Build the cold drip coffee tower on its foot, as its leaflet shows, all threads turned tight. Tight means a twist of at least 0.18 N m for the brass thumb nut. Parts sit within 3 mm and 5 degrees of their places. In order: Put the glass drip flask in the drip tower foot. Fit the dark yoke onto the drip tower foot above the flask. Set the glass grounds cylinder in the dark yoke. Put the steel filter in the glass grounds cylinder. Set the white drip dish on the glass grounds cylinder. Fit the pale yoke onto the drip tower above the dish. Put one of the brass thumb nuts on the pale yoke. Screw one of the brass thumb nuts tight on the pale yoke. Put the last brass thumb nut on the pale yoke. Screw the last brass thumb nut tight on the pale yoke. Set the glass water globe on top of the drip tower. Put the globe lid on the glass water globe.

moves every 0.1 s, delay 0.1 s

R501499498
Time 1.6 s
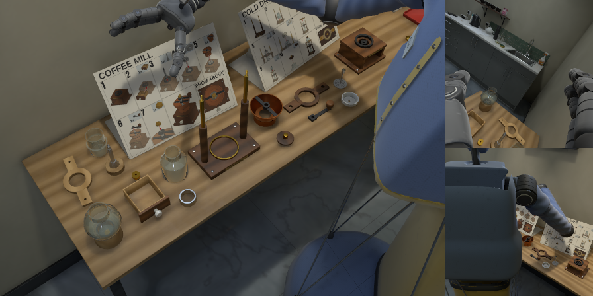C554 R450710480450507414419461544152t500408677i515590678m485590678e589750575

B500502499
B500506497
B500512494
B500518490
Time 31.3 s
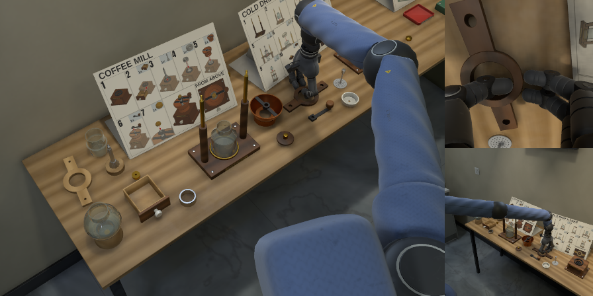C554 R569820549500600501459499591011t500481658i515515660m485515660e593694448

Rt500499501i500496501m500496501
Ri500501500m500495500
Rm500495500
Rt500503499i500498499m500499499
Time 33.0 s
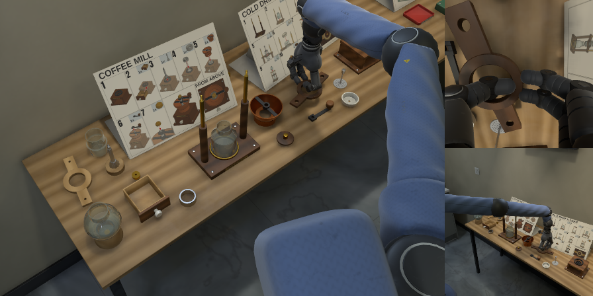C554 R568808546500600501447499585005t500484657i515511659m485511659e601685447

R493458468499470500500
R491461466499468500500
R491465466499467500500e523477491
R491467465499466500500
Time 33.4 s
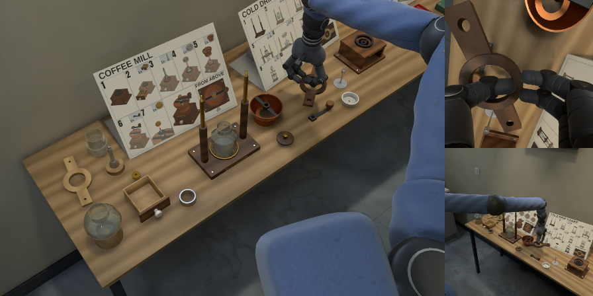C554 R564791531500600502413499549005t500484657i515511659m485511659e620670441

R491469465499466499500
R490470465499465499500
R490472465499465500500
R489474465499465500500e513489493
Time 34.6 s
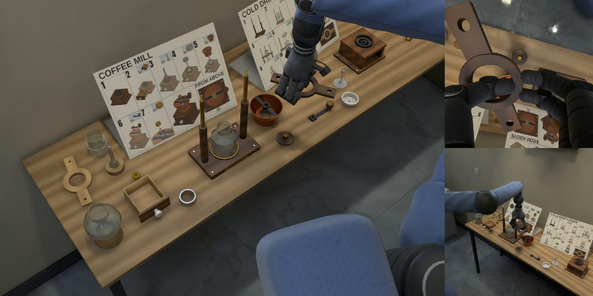C554 R550763490499600501439501421005t500484657i515511659m485511659e639657431

R474477465499467500500e493489502
R470475466499467500500e488486504
R465474469499468499500e480475506
R461474473499469499500e473471508
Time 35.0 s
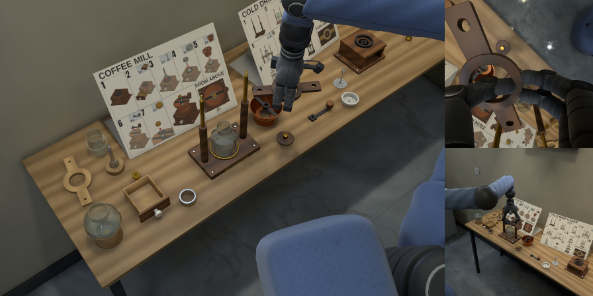C554 R540754476499600501483500402005t500484657i515511659m485511659e638652431

R456473477499471500500e467474510
R453473479499473500500e464470509
R456476483499477500500e463466506
R460478485500481500500e465472505
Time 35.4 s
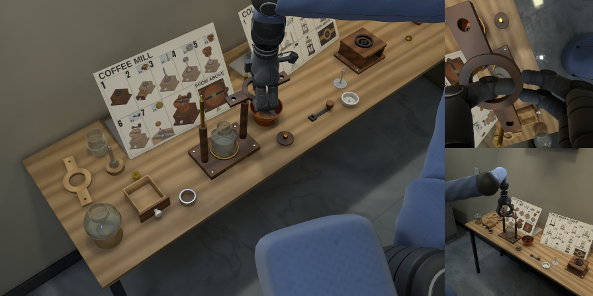C554 R519742466500600500527500404005t500484657i515511659m485511659e620635435

R470484489500487501500e475485504
R481489493500492501500
R492495496
hold
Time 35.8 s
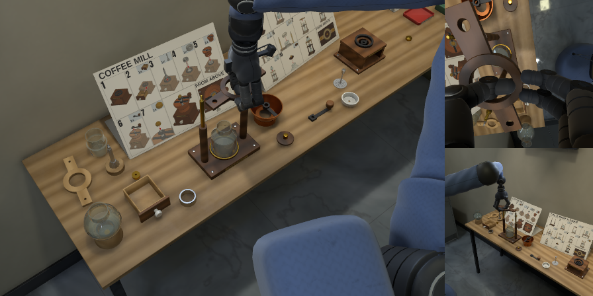C554 R510738463500600500540500408005t500484657i515511659m485511659e613630436

hold
R499498498500500500500
R498498499
R494499503499502500500
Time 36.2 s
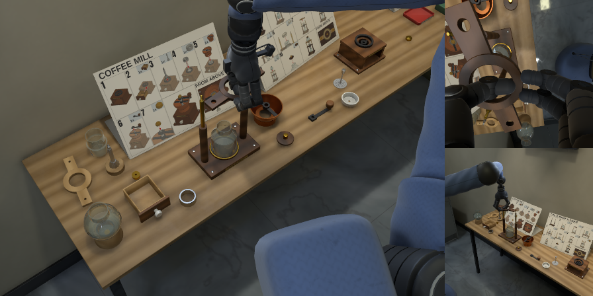C554 R510738463500600499540500408005t500484657i515511659m485511659e613630436

R490499508499504499500
R486500513499505499500
R484500514498506499500
R486503512498505499500
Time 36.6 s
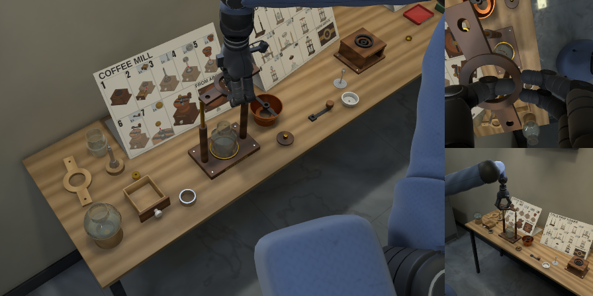C554 R505739468501600497533496406005t500484657i515511659m485511659e605629438

R490505508500504500500
R495507503
R498507500e495503502
R499507499500500500500
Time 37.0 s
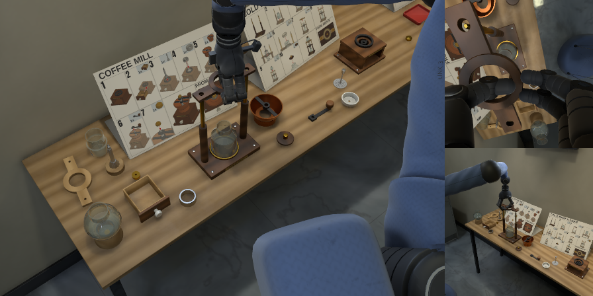C554 R502742471501600496530496405005t500484657i515511659m485511659e601630439

R499506499
R500505498
hold
hold
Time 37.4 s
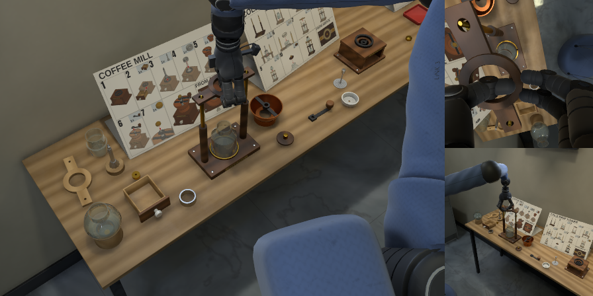C554 R502745471501600496530495405005t500484657i515511659m485511659e600631440

hold
hold
hold
R500500499
R500502499
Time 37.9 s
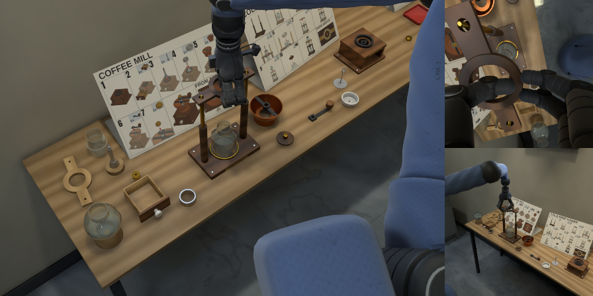C554 R502745471501600496530496405005t500484657i515511659m485511659e600631440

R500504499
R500504499
R500504498
R500504498
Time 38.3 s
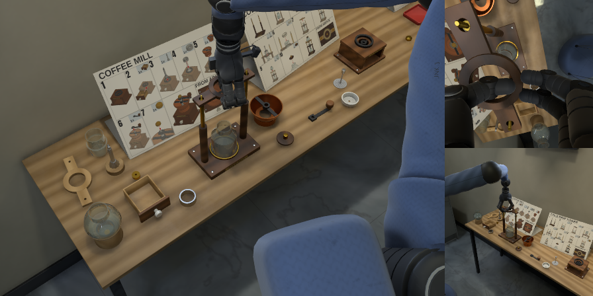C554 R502747471501600496530495405005t500484657i515511659m485511659e600632440

R500504498
R500504498
R499504498
R499504498
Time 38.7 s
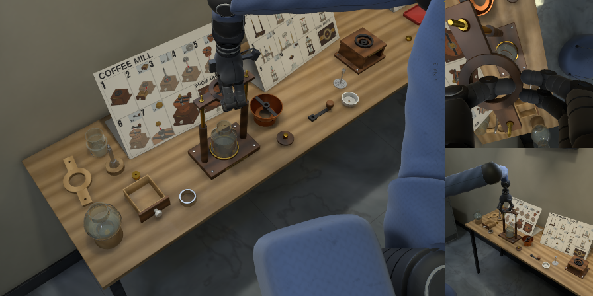C554 R502749471501600496530495405005t500484657i515511659m485511659e600634441

R500504499
R500504499
R500504498
R500504498
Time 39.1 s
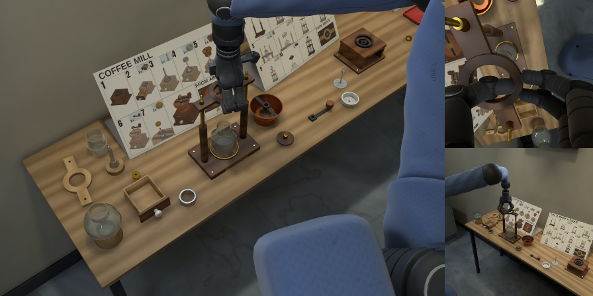C554 R502751471501600496530495405005t500484657i515511659m485511659e600635441

R500504498
R500504499
R499504499
R499504498
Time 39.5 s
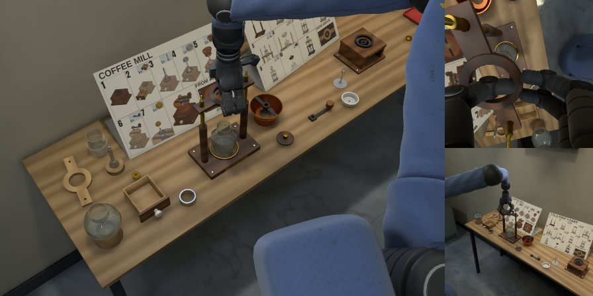C554 R502754471501600496530495405005t500484657i515511659m485511659e600636441

R500504498
R500504498
R500504498
R500504498
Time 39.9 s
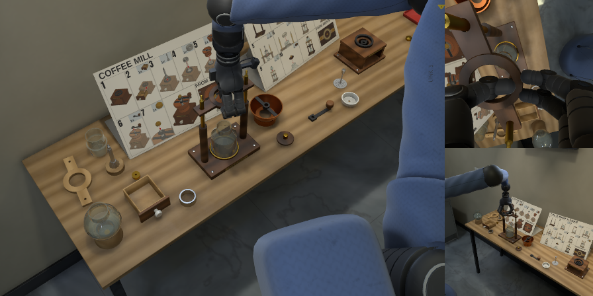C554 R502756471501600496530496405005t500484657i515511659m485511659e599637442

R500504499
R500504499
R500504498
R500504498
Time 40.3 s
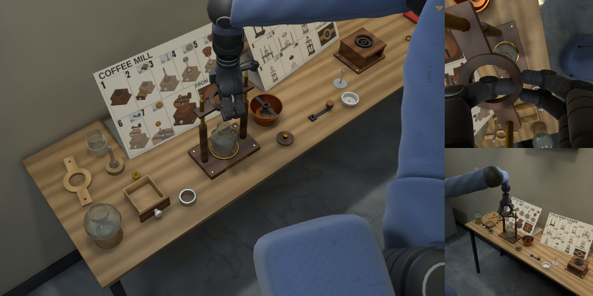C554 R502759471501600496530495405005t500484657i515511659m485511659e599638442

R500504499
R499504499
R499504498
R500504498
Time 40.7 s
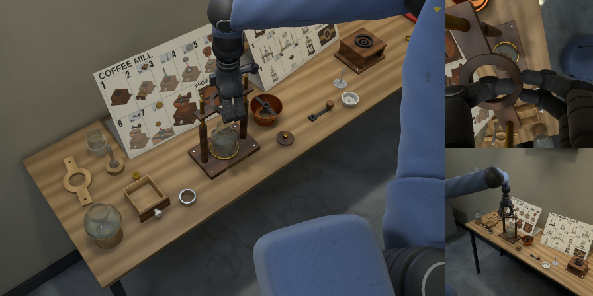C554 R502762471501600496530495405005t500484657i515511659m485511659e599640443

R500504498
R500504498
R500504499
R500504499
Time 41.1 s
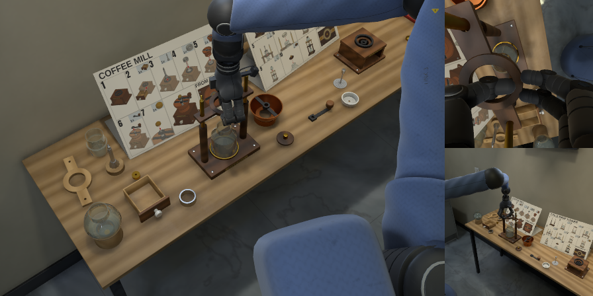C554 R502764471501600496530496405005t500484657i515511659m485511659e598641443

R500504498
R500504498
R500503498
R500503499
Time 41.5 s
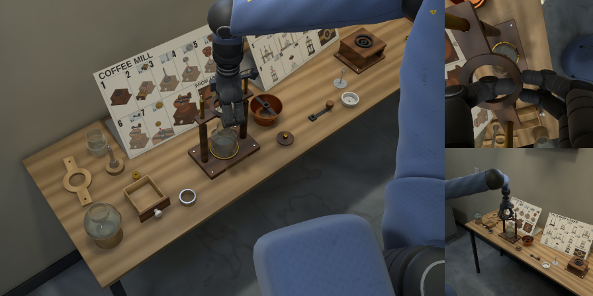C554 R502766471501600496530495405005t500484657i515511659m485511659e598642444

R499504499
R499505499
R500504498
R500504498
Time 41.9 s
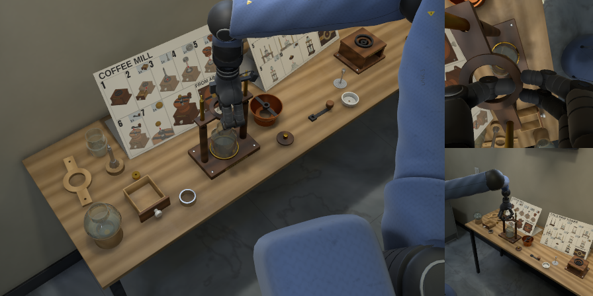C554 R502769471501600496530495405005t500484657i515511659m485511659e598644444

R500504498
R499504498
R499503498
R500503499
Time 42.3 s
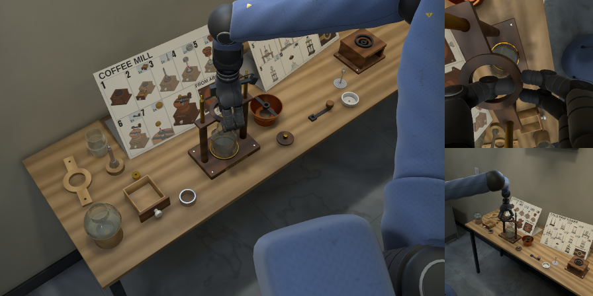C554 R502771471501600496530495405005t500484657i515511659m485511659e597645444

R500503499
R500502498
R500501498
hold
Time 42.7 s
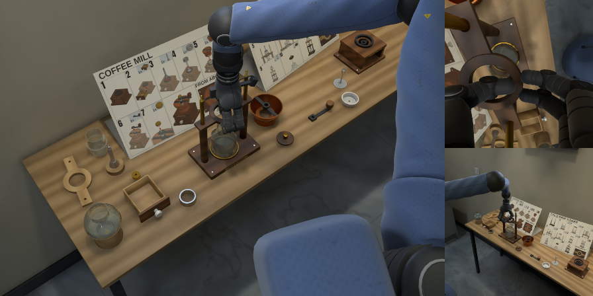C554 R502773471501600496530496405005t500484657i515511659m485511659e597646445

hold
hold
Rt500508496i500493497m500493497
R500499498t500500499i500499500m500499500
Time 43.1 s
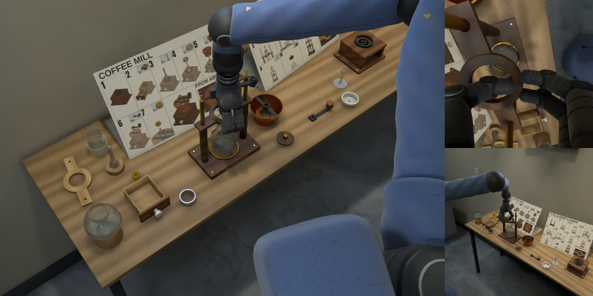C554 R502773471501600496530496405005t500484657i515511659m485511659e597646445

Rt500499500i500501500m500501500
Rt500498500i500503500m500503500
Rt500497499i500504499m500504499
Rt500492501i500510499m500510499
